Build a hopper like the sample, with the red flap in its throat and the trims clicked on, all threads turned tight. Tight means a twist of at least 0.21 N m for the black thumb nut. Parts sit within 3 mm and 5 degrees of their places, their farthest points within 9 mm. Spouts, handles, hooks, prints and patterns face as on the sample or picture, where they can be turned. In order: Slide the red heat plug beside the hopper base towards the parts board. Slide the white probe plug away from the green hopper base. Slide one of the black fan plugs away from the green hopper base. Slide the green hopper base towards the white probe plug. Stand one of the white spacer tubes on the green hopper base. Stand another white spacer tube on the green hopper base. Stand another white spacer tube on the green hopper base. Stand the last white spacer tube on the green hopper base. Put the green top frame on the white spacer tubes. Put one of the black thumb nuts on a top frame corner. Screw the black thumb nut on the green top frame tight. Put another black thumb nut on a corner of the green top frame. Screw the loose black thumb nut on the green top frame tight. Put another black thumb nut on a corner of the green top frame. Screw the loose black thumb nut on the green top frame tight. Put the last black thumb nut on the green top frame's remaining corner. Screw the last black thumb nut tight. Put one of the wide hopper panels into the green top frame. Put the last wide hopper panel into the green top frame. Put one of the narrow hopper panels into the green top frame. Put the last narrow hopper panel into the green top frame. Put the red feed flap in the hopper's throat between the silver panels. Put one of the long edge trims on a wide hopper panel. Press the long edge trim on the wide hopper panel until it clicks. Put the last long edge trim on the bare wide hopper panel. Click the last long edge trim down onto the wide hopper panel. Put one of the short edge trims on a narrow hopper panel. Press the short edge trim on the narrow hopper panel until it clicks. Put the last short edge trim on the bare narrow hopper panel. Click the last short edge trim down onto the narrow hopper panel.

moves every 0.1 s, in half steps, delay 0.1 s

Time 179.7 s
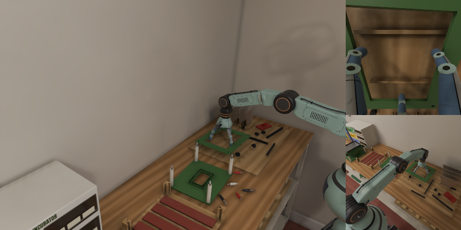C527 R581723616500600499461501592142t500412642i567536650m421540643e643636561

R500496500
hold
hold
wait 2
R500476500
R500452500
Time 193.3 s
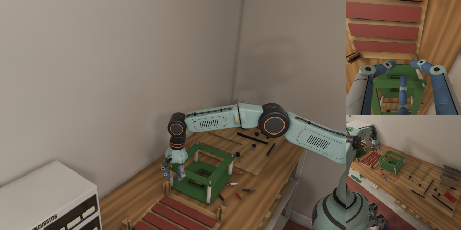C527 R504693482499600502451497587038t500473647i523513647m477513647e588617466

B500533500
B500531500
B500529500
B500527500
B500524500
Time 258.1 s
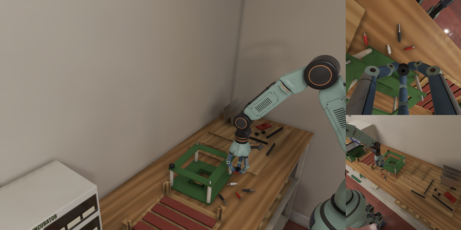C527 R575698504501600499462500407021t500481647i517509646m485508646e626574474

R449492473499438502500
R449492473499438502500
R448492474500438500500
R449494473500440500500
R449494473499440502500
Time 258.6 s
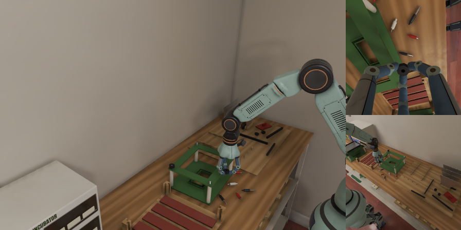C527 R561696497501600500521500402021t500481647i517509646m485508646e619577471

R449492473499438502500
R452492476500440500500
R453492477500444500500
R465494481500456500500
R476496486499470502500t500512494m512490493
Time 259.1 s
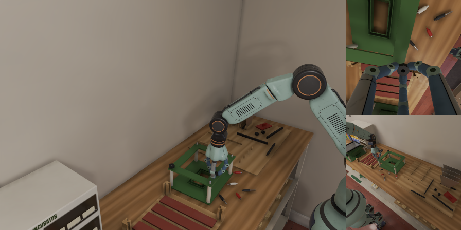C527 R547693490501600500570500428021t500481647i517509646m485508646e613581468

R487498494499484502500
hold
hold
hold
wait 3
R500510500
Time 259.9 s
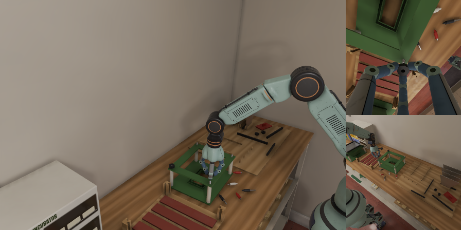C527 R545693489500600500577500436021t500481646i517509646m485508646e613581468

R503518499
R503520499
R500516500
R500514500
R500510500
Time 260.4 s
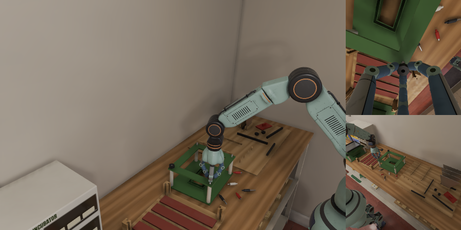C527 R545697489500600500577500436021t500481646i517509646m485508646e611583468

R500508500
R500506500
R502504501
R501502503
R497502501
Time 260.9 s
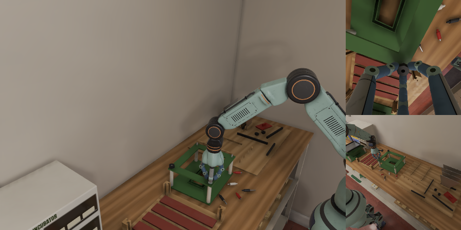C527 R545699489500600500577500436021t500481646i517509646m485508646e610583469

R496502500
R497502496
R500502496
R503502495
R505502498
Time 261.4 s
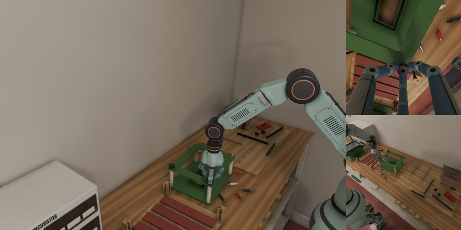C527 R545699488500600500577500436021t500481646i517509646m485508646e610583468

R505500503
R505500504
R502502505i490492495m512491493
R499502506
R499502502
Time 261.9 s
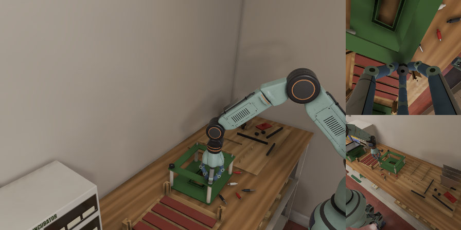C527 R545700489500600500577500436021t500480646i516509646m484507646e610584469

R500506500
R500510500
R500510500
hold
hold
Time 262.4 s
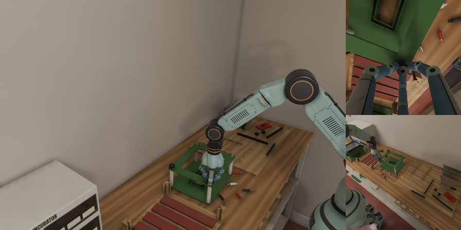C527 R545701489500600500577500436021t500480646i516509646m484507646e609584469

R501502503
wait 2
R501502503500546500500
R501502503500590500500
R501502503500604500500i491491495m513492493
R502502501500606500500
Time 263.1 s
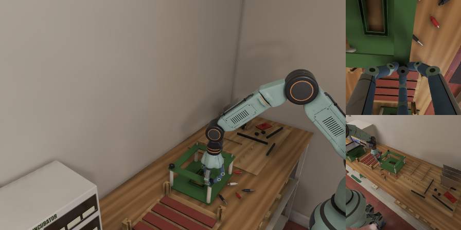C527 R545701489500600500534500406021t500481646i516509646m484508647e609584469

R502502501500608500500
R504502502500606500500
R504502502500606500500
R504502502498610499500
R504502502498610499500
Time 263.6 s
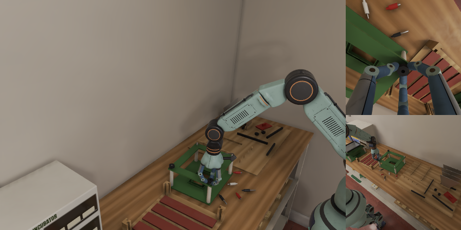C527 R545701489500600500438500421021t500481646i517509646m484509647e609585469

R504502500500606500500
R504502500500608500500
R504502500500610500500
R504502497500608500500
R504500497500608500500t500512495m512489493
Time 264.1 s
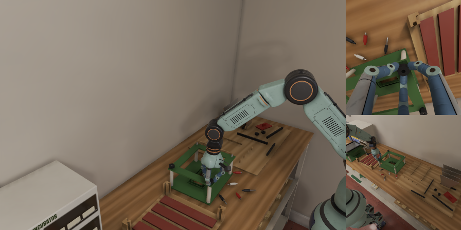C527 R545701489500600500400500510021t500481646i517509646m485509647e609585469

R504500497498608499500
R504502497498608499500
R502502496500608500500
R502500496500608500500
R501500498500606500500t500511495i489491494
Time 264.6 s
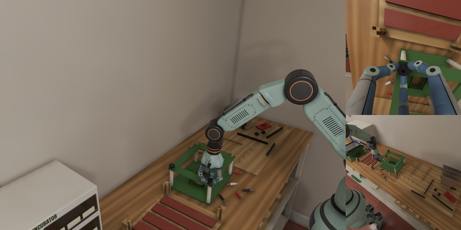C527 R545701489500600500447500585021t500482646i517509646m485509647e609585469

R501502498500608500500
R501500498500606500500
R501500498500606500500
R499500497500606500500
R498500499502604501500
